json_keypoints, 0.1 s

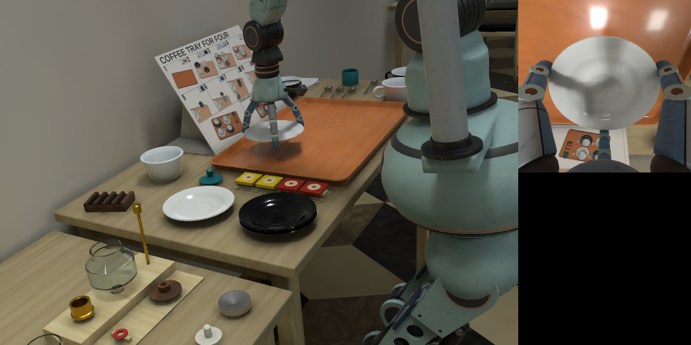R 414 -126 820, 0 0 -100, 47 88 0, 142, tips 0 -84 145, 72 41 146, -73 41 145. Base. Camera -252 1000 1305, 49 -77 -41, -86 -50 -11
{"arm": {"points": [414.6, -125.8, 939.8, 376.0, -197.4, 820.0, 452.8, -54.6, 819.6], "thumb": [0.0, -84.0, 145.1], "index": [72.3, 41.5, 145.6], "middle": [-72.7, 41.2, 145.5]}, "base": [0.0, 0.0, 0.000]}

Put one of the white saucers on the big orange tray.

{"arm": {"points": [424.5, -180.6, 937.4, 370.4, -238.7, 818.2, 477.9, -124.9, 816.7], "thumb": [0.0, -70.8, 149.4], "index": [56.3, 30.5, 150.6], "middle": [-55.5, 30.6, 151.4]}}
